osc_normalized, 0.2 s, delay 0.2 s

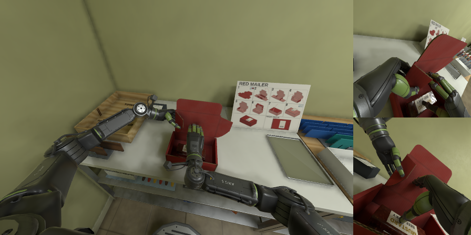R 502 18 102, 76 6 -65, 65 3 76, 96, tips 16 -12 123, 21 106 124, 4 107 125, -13 107 121, -28 105 102. L 550 76 143, -30 -82 -48, -95 27 13, 31, tips 13 -20 124, 21 -67 125, 4 -64 125, -13 -62 122, -27 -66 110. Base. Camera 104 17 580, 74 14 -66, 18 -98 0

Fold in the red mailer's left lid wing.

[0.002, 0.000, -0.001, 0.000, 0.000, 0.000, -1.00, -0.006, 0.007, 0.007, 0.000, 0.000, 0.000, -0.001, -0.010, 0.001, 0.000, 0.000, 0.000, 0.000, 0.000, 0.000, 0.017, -0.024, 0.027, 0.005, -0.025, 0.025, 0.94, 0.000, 0.000, 0.000, 0.000, 0.023, -0.008, 0.000, 0.019, -0.004, 0.000, 0.018, 0.000, 0.000, 0.017, 0.000, 0.000, 0.000, 0.000]
